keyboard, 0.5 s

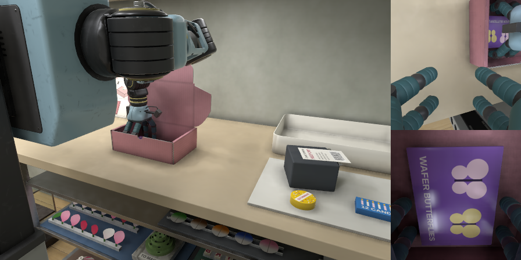R -194 353 898, 0 100 0, -45 0 -89, 94, tips 19 -55 131, 19 55 131, -19 55 132, -19 -55 131. L -375 199 910, 36 93 -4, 82 -34 -46, 39, tips 19 28 131, 19 -27 131, -19 -28 131, -19 28 131. Base. Camera 1223, 0 33 95, 100 -1 0

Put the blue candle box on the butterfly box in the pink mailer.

R> d11 r88 s8
